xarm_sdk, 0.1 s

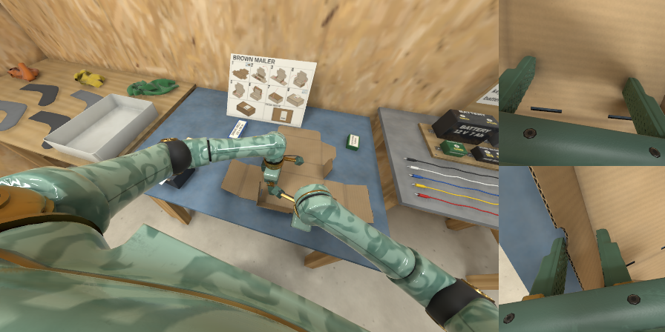R 383 -44 65, 32 2 -95, 95 6 32, 30. L 492 63 17, 1 -14 -99, -100 -5 0, 89. Base. Camera 130 28 599, 55 22 -80, 37 -93 0
right.set_servo_cartesian([382.8, -43.7, 65.1, 161.4, -0.2, 93.7])
right.set_gripper_position(234)
left.set_servo_cartesian([492.2, 63.1, 16.6, 179.9, -8.1, -87.0])
left.set_gripper_position(690)
base.move(0.0, 0.0, 0.0)

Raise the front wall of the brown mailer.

right.set_servo_cartesian([380.4, -43.8, 64.5, 160.6, -0.4, 93.7])
right.set_gripper_position(232)
left.set_servo_cartesian([492.2, 62.4, 15.9, 180.1, -8.3, -87.0])
left.set_gripper_position(692)
